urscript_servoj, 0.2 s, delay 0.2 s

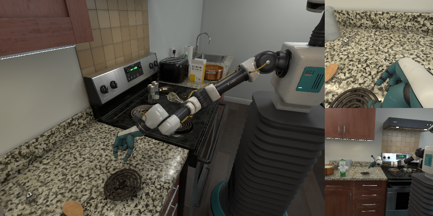R joints 17 52 72 13 -62 108, 485 -711 1000, 61 -6 -79, -18 -98 -7, 18, tips 15 24 124, 15 70 125, 6 43 74, -10 40 66, -21 39 59. Torso joints 406. Base. Camera 894 -402 1494, -83 -27 -49, -30 95 -1
servoj([0.2935, 0.9154, 1.2535, 0.2320, -1.0785, 1.8854])
rq_move(207)
set_thumb([0.015, 0.024, 0.124])
set_index([0.015, 0.070, 0.125])
set_middle([0.006, 0.043, 0.074])
set_ring([-0.010, 0.040, 0.066])
set_little([-0.021, 0.039, 0.059])
set_torso([0.406])
set_base([0.000, 0.000, 0.0000])

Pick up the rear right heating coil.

servoj([0.2892, 0.9190, 1.2552, 0.2361, -1.0756, 1.8875])
set_base([0.004, -0.003, 0.0300])
